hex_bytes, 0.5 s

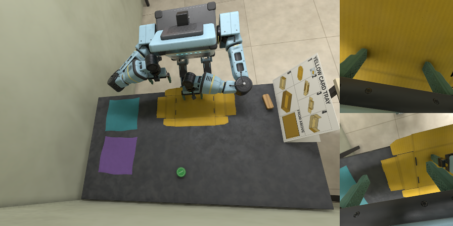R -286 1052 640, 0 100 0, 100 0 -3, 110. L -98 1220 583, 0 99 -11, -100 0 2, 109. Base. Camera 2036, -20 91 36, 98 21 0

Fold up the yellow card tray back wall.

8008008008008008000008CF7B36407DA7DE956031800800800
